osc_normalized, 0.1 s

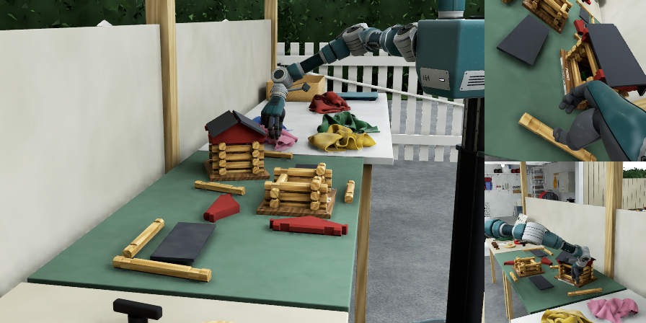R 371 -560 93, 0 -1 -100, 64 77 -1, 33, tips 15 23 124, 23 71 126, 6 71 125, -10 40 66, -21 39 59. Base. Camera 1197 1530 524, -30 -92 -23, -95 31 -1

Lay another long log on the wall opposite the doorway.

[0.041, -0.077, -0.054, -0.001, -0.004, -0.018, 0.31, 0.000, 0.000, 0.000, 0.000, 0.000, 0.000, 0.000, 0.000, 0.000, 0.000, 0.000, 0.000, 0.000, 0.000, 0.000, 0.000, 0.000, 0.000]
